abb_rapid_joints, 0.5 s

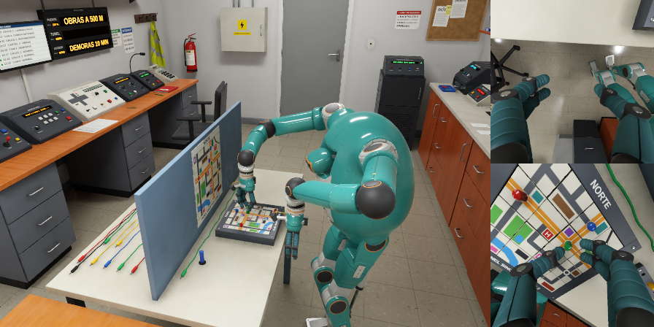R joints 74 38 -70 96 -105 86 -50, 440 -71 70, 1 0 -100, 52 -85 0, 22, tips 0 -20 145, 12 19 147, -12 19 146. L joints 73 87 -80 135 -97 72 -45, 303 285 118, -1 0 -100, -35 -94 0, 67, tips 0 43 145, 12 -42 147, -12 -42 147. Torso joints 486. Base. Camera 536 1251 910, -6 -90 -43, -100 8 -1
T_ROB_R: MoveAbsJ [74.4,37.9,-70.3,95.7,-104.9,86.1,-49.9], vmax, fine, tool0;
T_ROB_R: g_MoveTo 22.0;
T_ROB_R: Set_thumb [0.0,-20.1,145.3];
T_ROB_R: Set_index [11.5,19.1,146.5];
T_ROB_R: Set_middle [-11.5,19.0,146.1];
T_ROB_L: MoveAbsJ [73.3,87.2,-79.6,135.3,-96.8,72.0,-44.6], vmax, fine, tool0;
T_ROB_L: g_MoveTo 67.3;
T_ROB_L: Set_thumb [0.0,42.6,145.1];
T_ROB_L: Set_index [11.5,-41.8,146.6];
T_ROB_L: Set_middle [-11.5,-41.9,146.7];
Set_torso [486.1];
Set_base [0.0,0.0,0.0];

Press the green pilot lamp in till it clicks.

T_ROB_R: MoveAbsJ [72.9,38.1,-71.0,92.9,-105.5,84.3,-53.1], vmax, fine, tool0;
T_ROB_R: g_MoveTo 22.3;
T_ROB_R: Set_thumb [0.0,-20.2,145.3];
T_ROB_R: Set_index [11.5,20.1,146.5];
T_ROB_R: Set_middle [-11.5,19.6,146.0];
T_ROB_L: MoveAbsJ [73.4,86.9,-79.6,135.0,-96.6,72.2,-44.7], vmax, fine, tool0;
T_ROB_L: g_MoveTo 67.8;
T_ROB_L: Set_thumb [0.0,42.8,145.1];
T_ROB_L: Set_index [11.5,-42.5,146.6];
T_ROB_L: Set_middle [-11.5,-42.5,146.7];
Set_base [-0.1,-0.1,0.0];
